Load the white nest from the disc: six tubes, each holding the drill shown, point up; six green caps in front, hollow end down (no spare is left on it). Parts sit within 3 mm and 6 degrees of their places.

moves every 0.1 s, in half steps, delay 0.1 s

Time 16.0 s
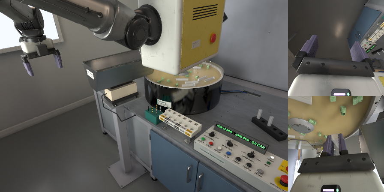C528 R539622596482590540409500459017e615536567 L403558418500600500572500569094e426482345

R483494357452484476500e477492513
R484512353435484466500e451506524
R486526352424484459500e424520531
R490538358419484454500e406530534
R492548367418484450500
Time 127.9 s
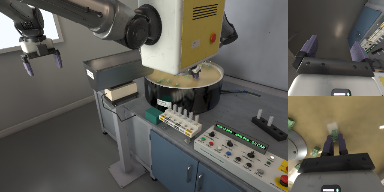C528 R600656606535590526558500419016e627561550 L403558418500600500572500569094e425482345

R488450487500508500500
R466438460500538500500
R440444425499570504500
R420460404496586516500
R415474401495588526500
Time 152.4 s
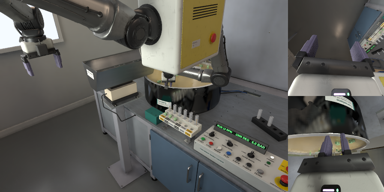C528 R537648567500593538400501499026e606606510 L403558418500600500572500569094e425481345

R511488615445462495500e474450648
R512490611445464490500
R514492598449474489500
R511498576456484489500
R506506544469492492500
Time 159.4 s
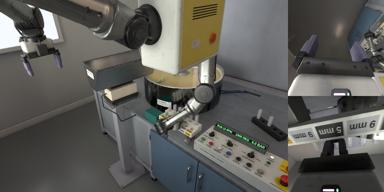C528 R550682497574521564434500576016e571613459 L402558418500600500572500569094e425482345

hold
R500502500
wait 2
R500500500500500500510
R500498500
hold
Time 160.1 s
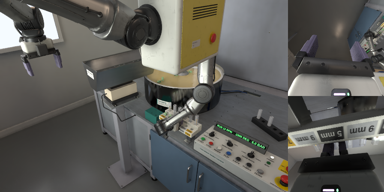C528 R550683497574521564435500576016e570613459 L402558418500600500572500569094e425482345

hold
hold
hold
hold
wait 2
R489480491
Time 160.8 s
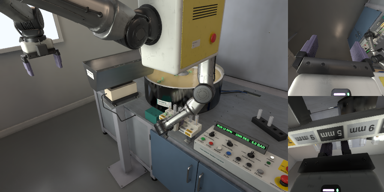C528 R551683497574521564435500576026e570613459 L403558418500600500572500569094e425482345

R478456487499498502500
R475428501495492505500e545486459
R481408528491484511500e566480455
R490404563483472515500e579474455
R494410593477462521500e588478480
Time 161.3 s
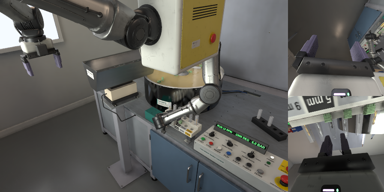C528 R546665501565532569427501568026e583608449 L402557418500600500572500569094e425481345

R498424615473456522500
R500436629468452521500
R504452634465450518500e592498578
R504460634463448516500e586498601
R506468633463450514500e579496621
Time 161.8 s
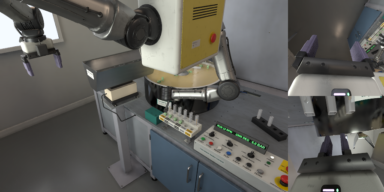C528 R546651530530559575407501537026e606607463 L402557418500600500572500569094e425481345

R506472633461450511500e572490640
R506478633460450507500e566478656
R508482633459450503500e556462667
R511486630458452499500e545448670
R513490629457452495500
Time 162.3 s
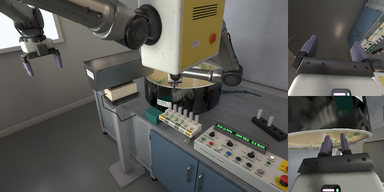C528 R547645564497583555400501493026e621600503 L403557418500600500572500569094e425481345

R515492629456452491500
R517494630458450489500
R519496630458450485500
R521498629460448482500
R518500619465450479500
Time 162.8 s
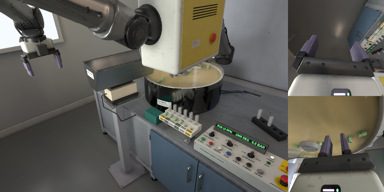C528 R551644598491598517413501450026e615584541 L403558418500600500572500569094e425481345

R519504607469454477500
R518508595472456474500
R517510583477458475500
R514512565481464476500
R511514539489476482500
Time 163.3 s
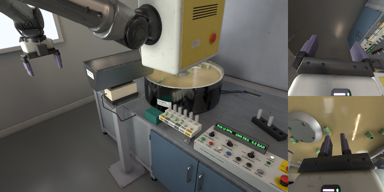C528 R556645626512599490441499419026e587576560 L402558418500600500572500569094e425481345

R505514517495486489500
R503512503498494494500
R500508500
hold
hold
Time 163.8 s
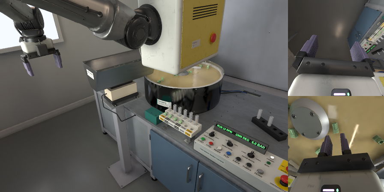C528 R557647628517598489446500416026e580575562 L402558418500600500572500569094e425481345

hold
hold
R501516498
R505532495500502500500
R504540493
R505538495500502500500
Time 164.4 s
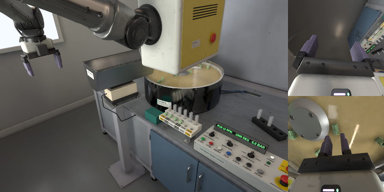C528 R558651627517598489446500416026e577576562 L403558418500600500572500569094e425481345

R503530497
R503520497
R500510500
hold
hold
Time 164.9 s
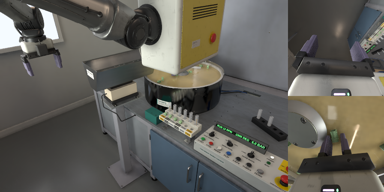C528 R558657627517598488445500416026e573577562 L403558418500600500572500569094e425481345

R502500499500500500484
hold
hold
hold
hold
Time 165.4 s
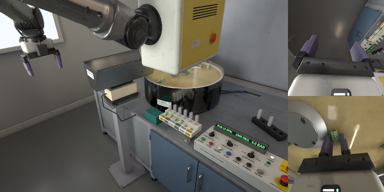C528 R558657627517598488445500416017e573577562 L403558418500600500572500569094e425481345

hold
hold
R500500500500500500494
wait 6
R499478496
R498458486500502500500
R500456456500514500500
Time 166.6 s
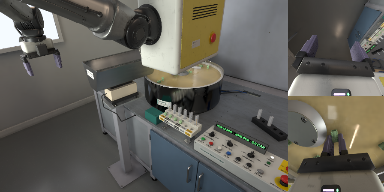C528 R558653626517598489445500416016e579577561 L402557418500600500572500569094e425481345

R498466426500526500500
R497476399500534500500
R496482381498540501500
R496488366498546501500
R494496358498548501500
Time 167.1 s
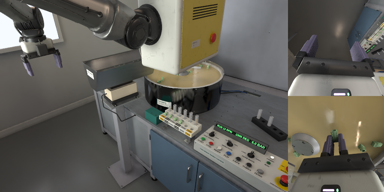C528 R558646600513598485422501437016e605582548 L403558418500600500572500569094e425481345

R494500358501546502500
R493504361508544506500
R495506362519544509500
R495510362526546512500
R494512367532544510500
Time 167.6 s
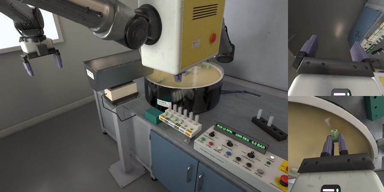C528 R557647564503600494404501472016e625586527 L403558418500600500572500569094e425481345

R493512369537544506500
R495514371543544505500e525536356
R498514372548544501500
R501516375551542496500
R502516381552542492500
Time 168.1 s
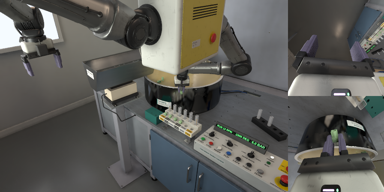C528 R556651528506593536401501515016e631595490 L403558418500600500572500569094e425481345

R505520384553540488500e465518352
R507522382555542483500e453514366
R509526381558544478500e433514371
R512532376560546471500e412514377
R513542380559546465500
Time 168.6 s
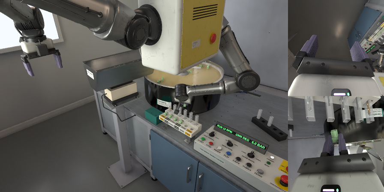C528 R559657500537566565413501549016e617598455 L403558418500600500572500569094e425482345

R515552396556544462500e376516405
R517560412547540460500e365516425
R519570435535532468500e385528480
R520574461522524475500e416538534
R520558490513514486500e448534545
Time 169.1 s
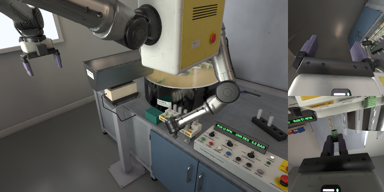C528 R564675479573521565433500574016e588605443 L402557418500600500572500569094e425481345

R513538503
R507520502
R505510503
hold
hold
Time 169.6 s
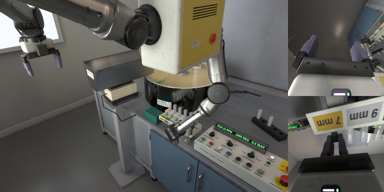C528 R565679480574521564434500576016e584607447 L403558418500600500572500569094e425481345

hold
R499504502
R501508502
R500512500
R500514500
R500516500
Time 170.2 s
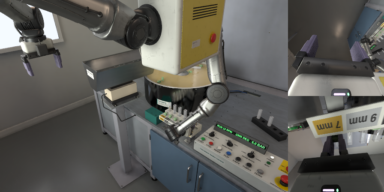C528 R565681480574521564434500575016e582608448 L403558418500600500572500569094e425481345

R500516500
R500512500
R500504500500502500500
R500500500
R500500500
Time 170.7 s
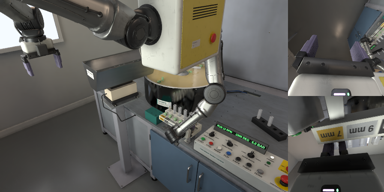C528 R565683480574521564435500576016e580609449 L403558418500600500572500569094e425481345

R500500500500500500510
hold
hold
hold
hold
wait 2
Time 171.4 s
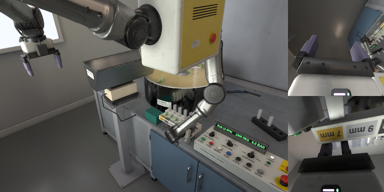C528 R565683480574521564435500576026e580609449 L403558418500600500572500569094e425481345

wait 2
R488482493e510498497
R478460487e519494486
R473436499494504508500e537482469
R475418521488506516500e547472460
R479416553480510526500e548470464
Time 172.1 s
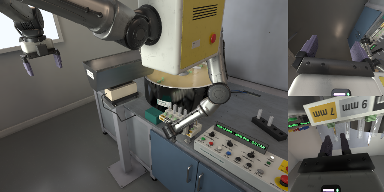C528 R560671480575528561437500578026e587605444 L402557418500600500572500569094e426482345

R484428583474514534500e535480476
R484442606472516541500
R484454616471518545500
R485464620472518547500
R485470620473516547500e487526551
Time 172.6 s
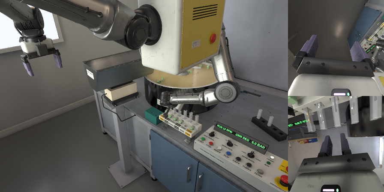C528 R555657509562570535451501587026e591605444 L403558418500600500572500569094e426482345

R485474620476516548500e481532565
R485478620478518548500e471534574
R484480623478518550500e462534581
R484480623479516551500e456532589
R484480623481518551500e456528597
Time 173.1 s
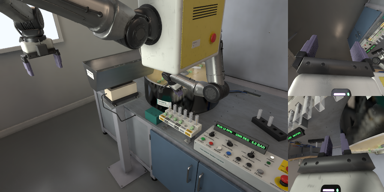C528 R552652537532594512463500593026e583613464 L402558418500600500572500569094e425481345

R485482625483518552500e456522605
R482484623485518552500e467512613
R483482625486518554500e470506616
R483480627486518556500
R481482628489518557500
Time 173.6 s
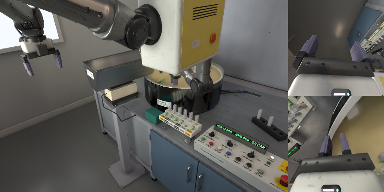C528 R547647570486599496479501598026e573616493 L403558418500600500572500569094e426482345

R481484626491518558500
R481484626494520560500
R479488614495520557500
R479492597498518552500
R481500567500514539500
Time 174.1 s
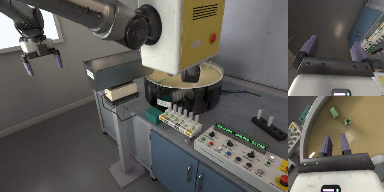C528 R541643600438578496495501600026e564609520 L403558418500600500572500569094e426482345

R486506539501508525500
R492508515501504510500
R497506503
hold
R499504498500500500500
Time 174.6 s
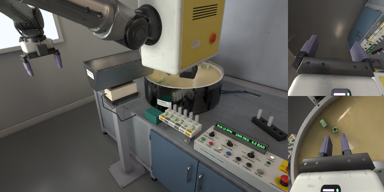C528 R539644605429571499499500600026e563607525 L402558418500600500572500569094e425482345

R500502500
hold
R500500500
R491512498500494500500
R479528498500484500500
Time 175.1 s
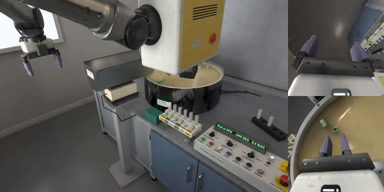C528 R539645605429571498497500600026e563607525 L403558418500600500572500569094e425482345

R471538500500482500500
R469538500
R474534497499496498500
R482526495
R489514499500500500500
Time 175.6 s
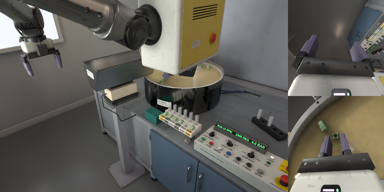C528 R532654605430571492489500599026e562605528 L402558418500600500572500569094e425482345

hold
hold
R501500502500500500484
hold
hold
hold
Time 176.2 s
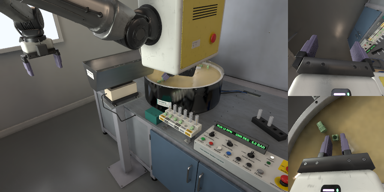C528 R532655605430571492489500599024e561605529 L403558418500600500572500569094e426482345

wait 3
R500500500500500500494
hold
hold
R504472499
R512446499501502496500
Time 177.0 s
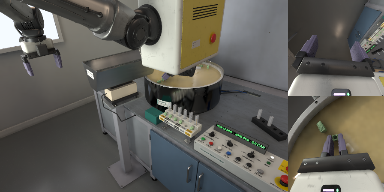C528 R532654605430571492489500599015e561605528 L403558418500600500572500569094e426482345

R543440497503506474500
R577454493505510449500
R597476490504512424500
R595496490502512410500
R589508492500510402500
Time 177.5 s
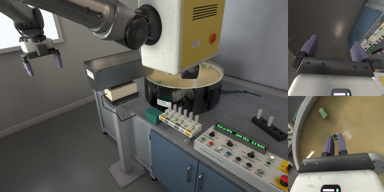C528 R548643603463593499496500600014e569609523 L403558418500600500572500569094e425482345

R587512493500510401500
R585516491497510399500
R576520491496508404500
R562522493495508414500
R548524495495506431500
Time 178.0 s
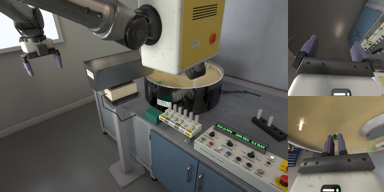C528 R569647602547588498505500600014e575607527 L402558418500600500572500569094e425482345

R528524496498504455500
R516522498499502475500
R504514499
R500508500499500498500
hold
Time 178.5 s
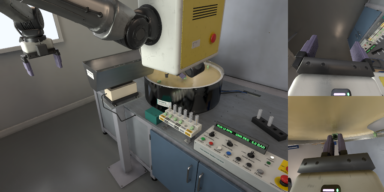C528 R574652601571571495508500600014e574605529 L403558418500600500572500569094e425482345

hold
hold
R500506500
R500512500
R500512500
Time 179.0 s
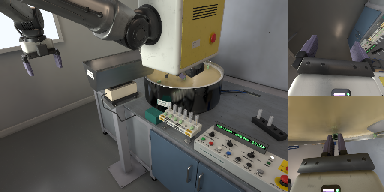C528 R574653601571571495508500600014e573605530 L403558418500600500572500569094e426482345

R500508500500500500513
hold
hold
hold
hold
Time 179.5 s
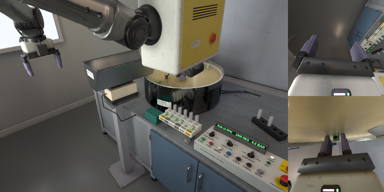C528 R574654601571571495508500600027e573605530 L403558418500600500572500569094e425482345

hold
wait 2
R502500499500500508500
R502498499500500516500e519502493
R504502499502502531500
R506504500503502543500
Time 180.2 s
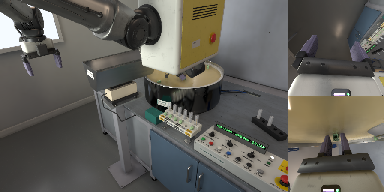C528 R575654601562578495508500600027e576606528 L402557418500600500572500569094e425481345

R506508498505502555500
R506510498507502562500
R506508498507502569500
R506504500507502571500
R504502501509502570500
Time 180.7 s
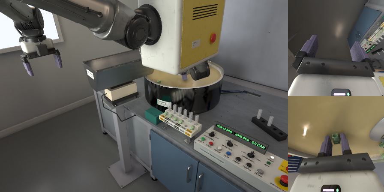C528 R576656601510599499510501600027e581609520 L403558418500600500572500569094e425482345

R504500501508502568500
R504498499506502560500
R502496501506502550500
R500498500504500536500
R500500500503500524484
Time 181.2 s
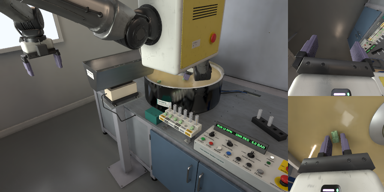C528 R577656601462592504511500599027e583609518 L403558418500600500572500569094e425482345

R502500499501500512500
hold
R500500500
hold
hold
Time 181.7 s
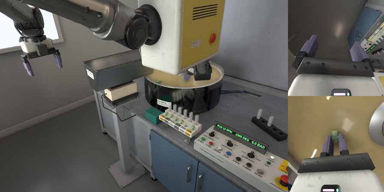C528 R577656601457590505511500599017e584609518 L403558418500600500572500569094e425482345

hold
hold
R500500500500500500494
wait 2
R498476494
R495452481499498498500
R486446442500490485500
R477458401498480471500e513522413
